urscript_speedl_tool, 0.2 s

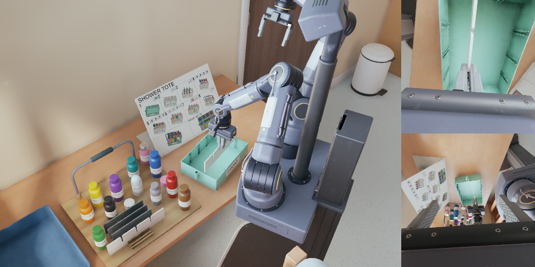R 302 942 1547, -24 92 -30, 77 0 -64, 110. L 83 1275 1232, 0 100 0, -82 0 57, 3. Base. Camera 1412, 0 70 72, 100 0 0

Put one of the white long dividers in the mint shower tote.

speedl(in_tool([0.000, 0.000, 0.000, 0.00, 0.00, 0.00]), a=5) # right
rq_move(0) # right
speedl(in_tool([0.000, -0.002, 0.061, 0.00, 0.00, 0.00]), a=5) # left
rq_move(255) # left
set_base([0.000, 0.000, 0.00])
